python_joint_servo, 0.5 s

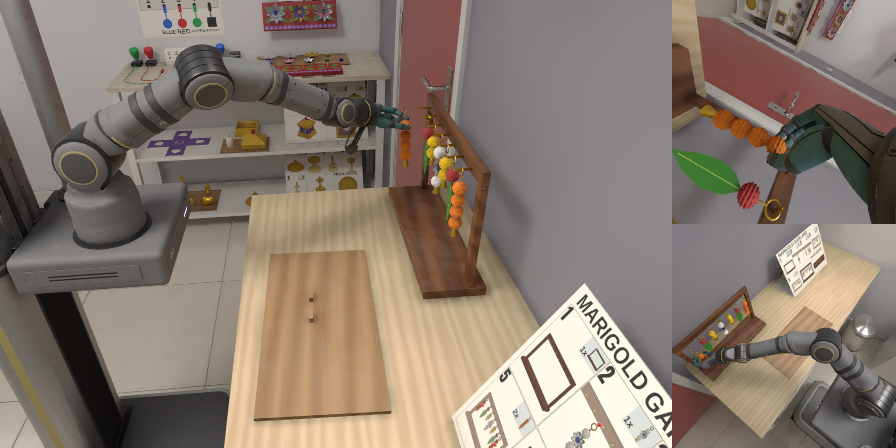R joints 4 54 35 76 137 14 115, 698 263 231, 93 0 -37, 1 100 2, 19, tips 13 24 104, 18 57 105, 3 54 104. Torso joints 588. Base. Camera 449 -884 703, 6 84 -55, 100 -8 -2
arm.servo_j([0.068, 0.939, 0.609, 1.329, 2.384, 0.243, 2.000])
arm.gripper.move(0.019)
arm.move_thumb(0.013, 0.024, 0.104)
arm.move_index(0.018, 0.057, 0.105)
arm.move_middle(0.003, 0.054, 0.104)
torso.move(0.588)
base.move(0.000, 0.000, 0.000)

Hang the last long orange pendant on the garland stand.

arm.servo_j([0.016, 0.961, 0.559, 1.284, 2.453, 0.289, 1.974])
arm.gripper.move(0.005)
arm.move_thumb(0.015, 0.038, 0.100)
arm.move_index(0.017, 0.044, 0.102)
arm.move_middle(0.003, 0.053, 0.103)
